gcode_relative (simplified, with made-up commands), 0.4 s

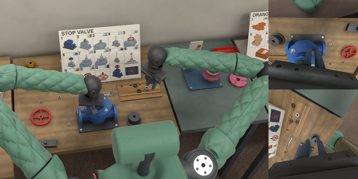R 578 -238 991, 0 0 -100, -83 -56 0, 23. L 543 61 928, 7 -2 -100, 30 95 0, 12. Base. Camera -459 309 2437, 56 -25 -79, -29 -95 10

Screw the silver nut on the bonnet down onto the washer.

T2 G91 G1 X1.2 Y0.7 Z-0.1 A-0.1 B0.0 C-45.0 S8.3
